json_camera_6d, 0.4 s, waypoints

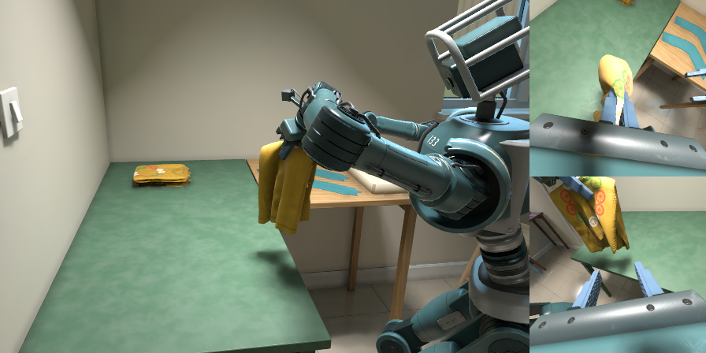R 182 -49 1310, -66 59 -46, -69 -25 68, 56. L 55 -57 1119, -36 53 77, 85 -15 50, 7. Base. Camera 616, 3 -94 -33
{"right": {"position": [0.182, -0.049, 1.310], "rotation": [-0.286, -0.766, -0.576, -0.694, -0.248, 0.675], "gripper": 0.056}, "left": {"position": [0.055, -0.057, 1.119], "rotation": [-0.387, -0.832, 0.398, 0.849, -0.154, 0.505], "gripper": 0.007}, "base": [0.000, 0.000, 0.000]}

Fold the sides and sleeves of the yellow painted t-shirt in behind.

{"right": {"position": [0.171, -0.071, 1.308], "rotation": [-0.275, -0.702, -0.657, -0.807, -0.203, 0.554], "gripper": 0.063}, "left": {"position": [0.065, -0.050, 1.123], "rotation": [-0.308, -0.843, 0.440, 0.905, -0.118, 0.408], "gripper": 0.005}, "base": [0.000, 0.000, 0.000]}
